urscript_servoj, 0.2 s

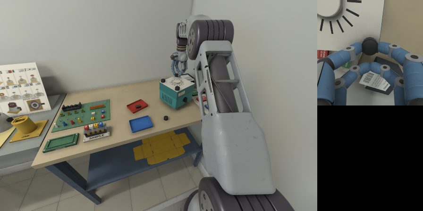R joints 18 51 47 0 82 -43, 1008 -226 171, 0 0 -100, 91 42 0, 21, tips 19 -19 147, 18 19 147, -18 5 142, -18 -6 142. Torso joints 319. Base. Head -19 39. Camera 321 162 503, 74 -26 -63, -33 -94 0
servoj([0.3126, 0.8930, 0.8169, -0.0001, 1.4286, -0.7466])
rq_move(212)
set_thumb([0.019, -0.019, 0.147])
set_index([0.018, 0.019, 0.147])
set_middle([-0.018, 0.005, 0.142])
set_ring([-0.018, -0.006, 0.142])
set_torso([0.319])
set_base([0.000, 0.000, 0.0000])
set_head([-0.3342, 0.6768])

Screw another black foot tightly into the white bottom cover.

servoj([0.3173, 0.8626, 0.8785, -0.0015, 1.3979, -0.2364])
rq_move(241)
set_thumb([0.018, -0.001, 0.140])
set_index([0.018, -0.008, 0.135])
set_middle([-0.018, -0.006, 0.137])
set_ring([-0.018, 0.006, 0.136])
set_base([0.000, 0.000, 0.0001])
